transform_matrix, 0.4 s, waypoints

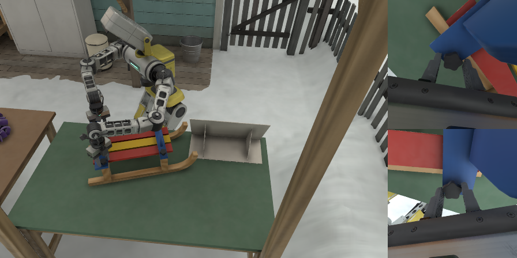R 434 142 167, 1 0 -100, 99 -14 1, 34. L 539 362 164, 0 0 -100, -98 -22 0, 41. Base. Camera 824 1370 1318, -47 -55 -69, -77 64 2
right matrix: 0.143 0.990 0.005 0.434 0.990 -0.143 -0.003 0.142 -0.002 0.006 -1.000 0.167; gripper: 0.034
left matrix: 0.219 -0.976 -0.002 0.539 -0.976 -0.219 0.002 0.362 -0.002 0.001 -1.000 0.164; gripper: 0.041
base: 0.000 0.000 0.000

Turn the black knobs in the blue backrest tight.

right matrix: 0.736 0.677 0.002 0.434 0.677 -0.736 -0.006 0.142 -0.002 0.006 -1.000 0.166; gripper: 0.028
left matrix: 0.327 -0.945 0.003 0.540 -0.945 -0.327 0.000 0.361 0.001 -0.003 -1.000 0.165; gripper: 0.028
